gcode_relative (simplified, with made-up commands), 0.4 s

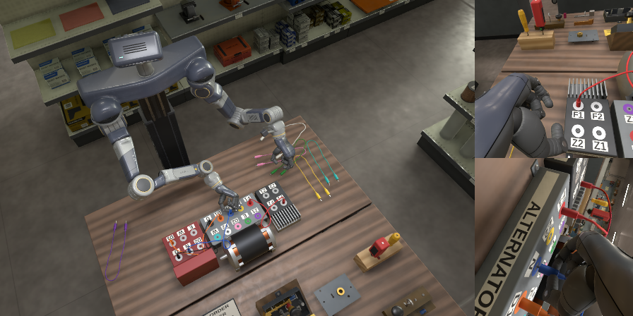R 536 82 78, 77 -40 -50, 41 91 -9, 1, tips 18 36 106, 19 57 108, 6 45 63, -10 43 56, -22 42 50. L 499 361 202, 19 -41 -89, -90 -43 0, 14, tips 17 -26 107, 17 -68 108, 6 -43 74, -10 -40 66, -21 -39 59. Base. Camera 1181 -140 1587, -50 22 -84, 48 88 -5

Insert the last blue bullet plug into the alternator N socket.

T1 G91 G1 X1.3 Y0.0 Z8.3 A1.0 B-0.7 C-0.1 S5.4
T1 M100 (thumb) -1.5 -18.7 9.0
T1 M100 (index) -3.3 18.9 10.8
T2 G91 G1 X0.0 Y0.0 Z0.0 A0.0 B0.0 C0.0 S14.7
